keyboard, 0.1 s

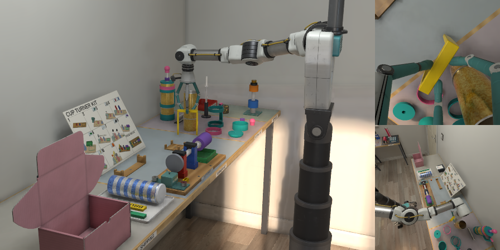R 3 738 2638, 0 100 0, 6 0 100, 34, tips 0 -14 201, 24 15 199, -23 15 199. Base. Camera 869, 0 30 96, 100 0 0

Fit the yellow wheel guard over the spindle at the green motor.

> r7 x15
